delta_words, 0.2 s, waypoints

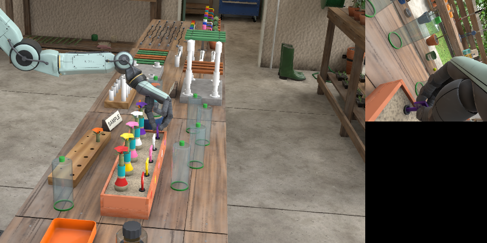R -52 706 1709, 5 88 -47, 100 -5 1, 2, tips 19 45 149, 31 67 150, 9 65 150, -13 52 68. Base. Camera 817, 2 37 93, 100 -5 0

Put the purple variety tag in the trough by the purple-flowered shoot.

R down 1 open 2t500499500i500501500m500500500r500499500 B500500500
